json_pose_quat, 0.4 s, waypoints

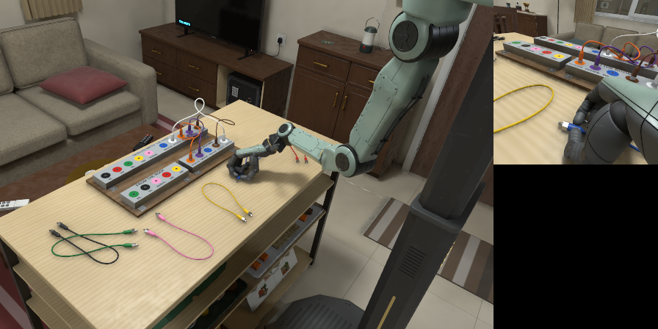R 560 12 0, -7 47 -88, 97 25 5, 0, tips 23 41 128, 25 67 130, 8 53 87, -13 49 76. Base. Camera -179 964 931, 49 -65 -58, -76 -64 9
{"arm": {"position": [0.560, 0.012, 0.000], "rotation": [0.178, -0.590, -0.769, -0.170], "gripper": 0.000, "thumb": [0.023, 0.041, 0.128], "index": [0.025, 0.067, 0.130], "middle": [0.008, 0.053, 0.087], "ring": [-0.013, 0.049, 0.076]}, "base": [0.000, 0.000, 0.000]}

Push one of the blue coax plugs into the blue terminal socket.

{"arm": {"position": [0.556, 0.016, 0.005], "rotation": [0.192, -0.590, -0.766, -0.170], "thumb": [0.024, 0.053, 0.123], "index": [0.027, 0.057, 0.125], "middle": [0.008, 0.053, 0.081], "ring": [-0.013, 0.050, 0.072]}}
